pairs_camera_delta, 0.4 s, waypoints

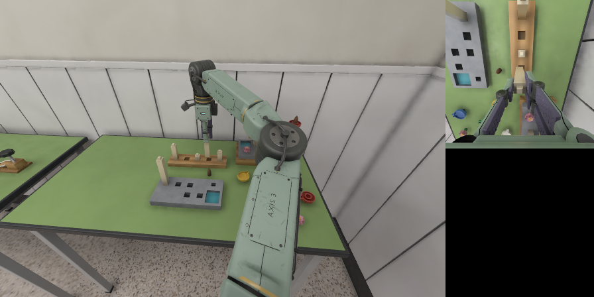R -66 -49 711, 0 80 59, 7 -59 80, 19. Base. Camera 530, 0 -81 -59

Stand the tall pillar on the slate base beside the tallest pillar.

position x=-46 y=+20 z=-65 rotation rx=-0.2 ry=+0.4 rz=+0.1 grip=-9 | base forward=+0 left=+0 turn_left=+0.0
